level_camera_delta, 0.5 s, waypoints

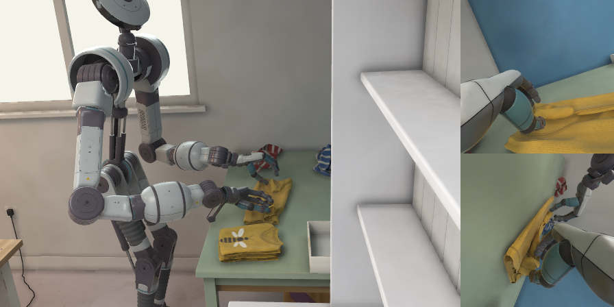R 86 855 1663, 92 35 -18, 18 5 98, 37, tips 22 29 153, 30 87 154, 6 87 154. L 121 851 1941, 60 79 -12, -80 58 -17, 38, tips 21 -29 153, 30 -87 155, 6 -87 154. Base. Camera 1685, -2 35 94, 100 7 0

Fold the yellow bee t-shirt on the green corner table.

R448399426530514562499t500500500i500500500m500500500 L475404534527538530499t500501500i500500500m500500500 B500500500
